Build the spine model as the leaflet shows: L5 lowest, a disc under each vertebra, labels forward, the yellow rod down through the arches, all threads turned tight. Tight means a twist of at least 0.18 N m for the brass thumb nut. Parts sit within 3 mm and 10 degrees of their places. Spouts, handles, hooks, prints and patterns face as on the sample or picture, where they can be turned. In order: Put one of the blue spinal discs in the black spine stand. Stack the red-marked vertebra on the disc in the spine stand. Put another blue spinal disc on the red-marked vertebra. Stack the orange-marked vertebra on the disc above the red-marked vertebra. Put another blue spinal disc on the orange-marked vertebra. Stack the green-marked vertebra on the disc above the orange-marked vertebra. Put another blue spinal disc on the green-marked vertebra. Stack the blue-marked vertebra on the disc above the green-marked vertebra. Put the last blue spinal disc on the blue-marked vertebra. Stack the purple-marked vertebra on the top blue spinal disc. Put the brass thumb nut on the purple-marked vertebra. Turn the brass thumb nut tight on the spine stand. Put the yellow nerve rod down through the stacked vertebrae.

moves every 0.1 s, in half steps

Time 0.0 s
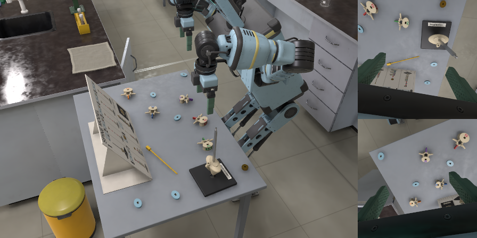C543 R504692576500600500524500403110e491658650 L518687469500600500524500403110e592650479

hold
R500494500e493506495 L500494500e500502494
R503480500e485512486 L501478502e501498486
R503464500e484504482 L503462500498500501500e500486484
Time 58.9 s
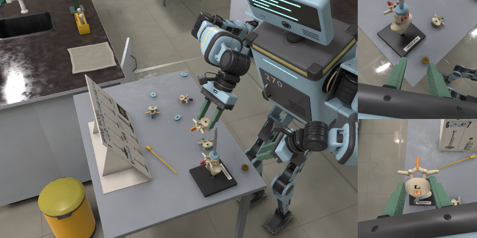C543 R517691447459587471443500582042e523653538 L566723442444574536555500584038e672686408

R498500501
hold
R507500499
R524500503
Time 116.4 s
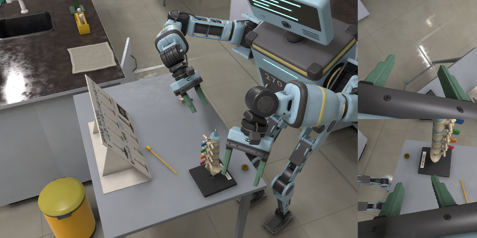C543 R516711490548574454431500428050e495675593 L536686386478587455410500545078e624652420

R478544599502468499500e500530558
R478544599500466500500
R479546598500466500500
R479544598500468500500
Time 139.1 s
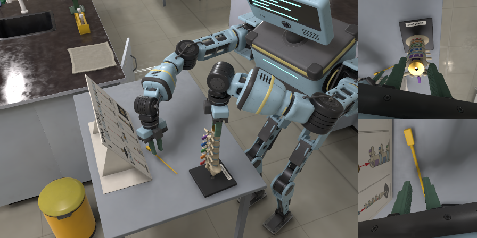C543 R474755474514598485575500567022e503689549 L526700448500600500511500401039e599666430

L500498500500416500500e503484503
L500498500500398500500
L500498500501396502500
L500500500502394499500
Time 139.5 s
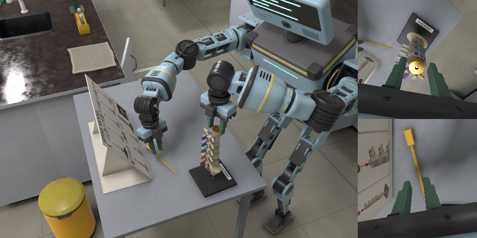C543 R474755474514598485575500567022e503689549 L526700448499600500576500435039e599664430

L500498500502394499500
L498498501500394500500
L501500502500394500500
L500500500501394502500e504486502
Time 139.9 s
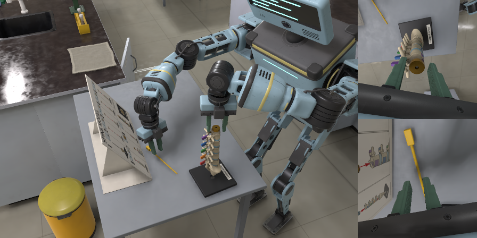C543 R474755474514598485575500567022e503689549 L526700448500600500599500510039e599662431

L500500500501394502500
L500500500502396499500
L500500500502396499500
L500500500500394500500
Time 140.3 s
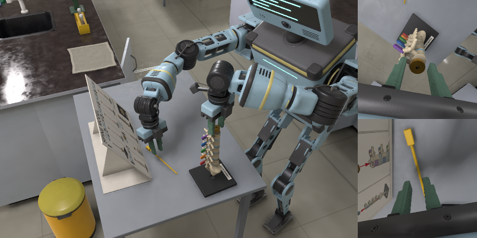C543 R474755474514598485575500567022e503689549 L526700448500600500562500578039e600660431

L500500500500394500500e504484505
L500500500502394499500
L500500500500394500500
L500502500500394500500
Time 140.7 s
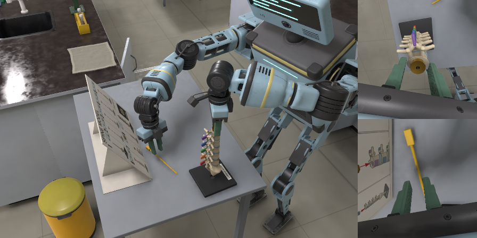C543 R474755474514598485575500567022e503689549 L526700448500600500487500599039e601657432

L500500500500394500500
L500498500501396502500e504480507
L500500500502396499500
L500500500502394499500
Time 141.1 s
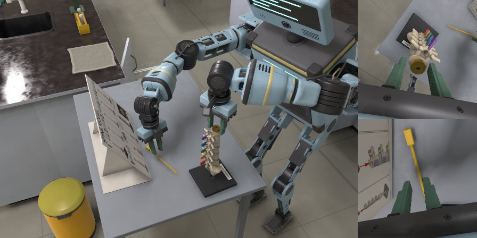C543 R474755474514598485575500567022e503689549 L526700448500600500420500559039e602653434

L500500500500394500500
L500498500500396500500
L500500500502394499500
L502500499502394499500e503478513
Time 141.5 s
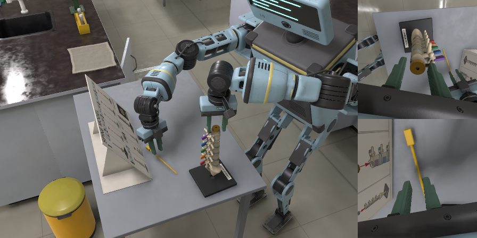C543 R474755474514598485575500567022e503689549 L526700448500600500401500484039e602650435

L500500500500394500500
L501500502500394500500
L501500502500402500500
L500500500500438500500
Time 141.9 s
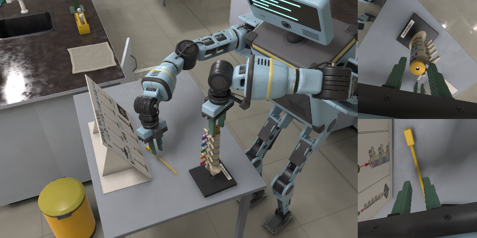C543 R474755474514598485575500567022e503689549 L526700448499600500438499422039e603646438

hold
hold
L500498500502500499461
hold
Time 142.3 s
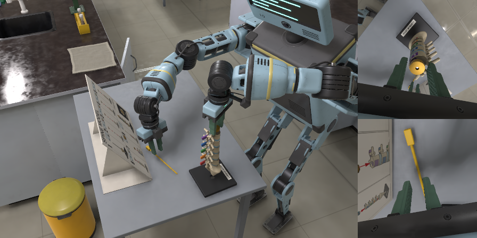C543 R474755474514598485575500567022e503689549 L526699448500600500441500419029e603645438

L500500500
hold
L500502500500508500500
L500502500498546501500
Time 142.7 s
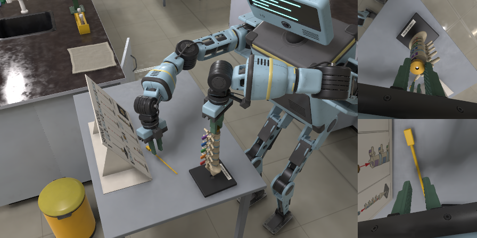C543 R474755474514598485575500567022e503689549 L526699448500600500436500423024e603646438

L500504500498586501500
L500504500498604501500
L500506500498608501500
L500506500498610501500
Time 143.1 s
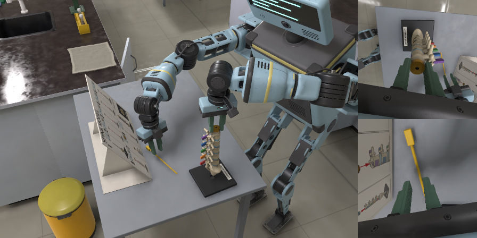C543 R474755474514598485575500567022e503689549 L526700448501600500400501490024e602650436

L500506500500608503500e501514489
L500506500500608503500
L500506500500610503500
L500506500500610503500
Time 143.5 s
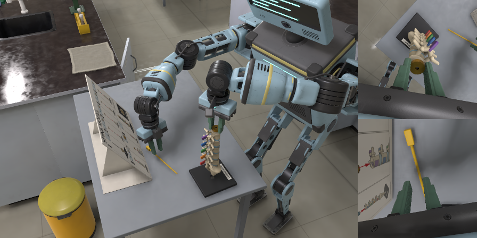C543 R474755474514598485575500567022e503689549 L526700448501600500425501566024e601653434

L501506502500608503500
L503506500500608503500
L503506500500610503500
L502506499501608502500e503510492
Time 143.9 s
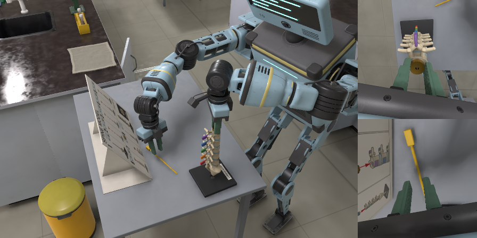C543 R474755474514598485575500567022e503689549 L526700449500600499497501600024e600657433

L502506499501608502500
L502506499501608502500
L503506497501610502500
L503506497501610502500
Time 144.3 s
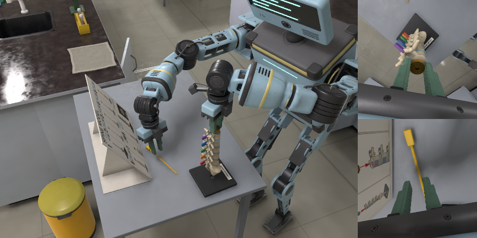C543 R474755474514598485575500567022e503689549 L526700449500600500571500571024e600659432

L503506497501608502500
L502506496500608500500
L502506496500608500500
L502506496501606502500e500508494
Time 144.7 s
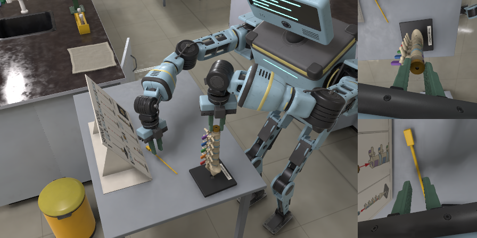C543 R474755474514598485575500567022e503689549 L526700449500600500600500497024e599662431

L502506496500606500500
L502506496498608501500
L500506494498608501500
L500506494498610501500
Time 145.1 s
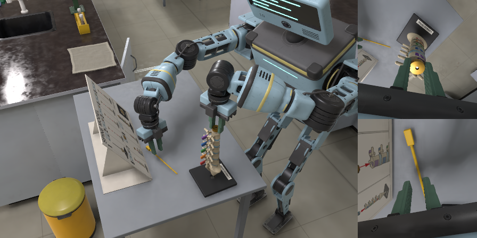C543 R474755474514598485575500567022e503689549 L526700449500600500566500425024e599664430

L500506494498608501500
L499506496500608503500
L499506496500600503500
L499506496500564503500
